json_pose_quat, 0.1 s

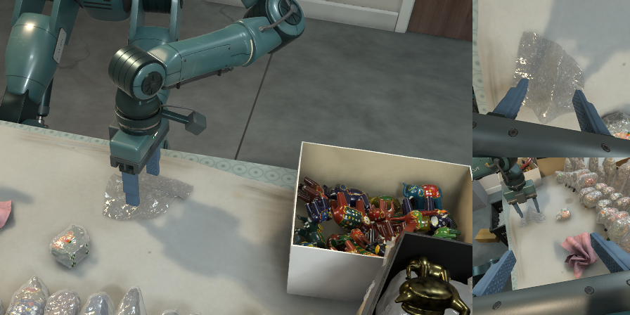R 447 -104 202, 27 82 -50, 95 -31 1, 110. L 454 220 36, 0 0 -100, 98 -21 0, 66. Camera 1125 401 699, -75 -4 -66, -11 99 6
{"right": {"position": [0.447, -0.104, 0.202], "rotation": [0.290, -0.699, -0.512, -0.407], "gripper": 0.110}, "left": {"position": [0.454, 0.220, 0.036], "rotation": [0.001, 0.777, 0.629, 0.000], "gripper": 0.066}}

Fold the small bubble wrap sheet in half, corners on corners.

{"left": {"position": [0.454, 0.223, 0.035], "rotation": [0.002, 0.777, 0.629, -0.001]}}
